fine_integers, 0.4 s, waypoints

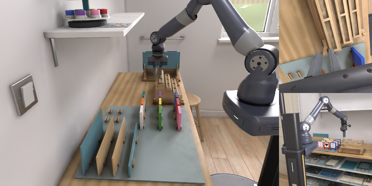R 447 -351 171, 1 -1 -100, -99 13 -1, 19. Base. Camera 595 812 581, -3 -91 -40, -100 5 -2
44712,-35127,17108,-20750,23535,-215,1920,0,0,0

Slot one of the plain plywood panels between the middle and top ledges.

50732,-21803,15086,-20727,23496,-124,1920,-14,-4,1
